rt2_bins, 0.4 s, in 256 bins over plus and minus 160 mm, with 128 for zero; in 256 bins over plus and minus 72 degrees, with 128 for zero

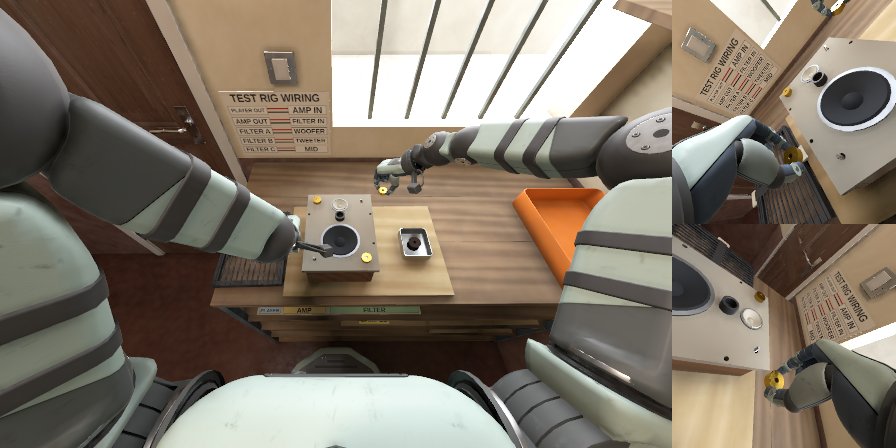R 580 -137 160, 1 0 -100, 60 80 1, 11, tips 13 23 104, 13 55 105, 6 38 53, -8 35 48. L 401 97 160, 0 1 -100, -100 -10 0, 10, tips 14 -23 104, 13 -55 105, 5 -37 53, -8 -36 47. Base. Head 0 55. Camera 126 -1 636, 57 0 -82, 0 -100 0

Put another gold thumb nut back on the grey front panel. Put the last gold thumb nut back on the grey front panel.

0 126 156 128 128 128 197 255 128 128 128 128 128 128 128 128 128 128 128 128 115 100 129 128 128 171 255 128 128 128 128 128 128 128 128 128 128 128 128 128 128 128 128 128
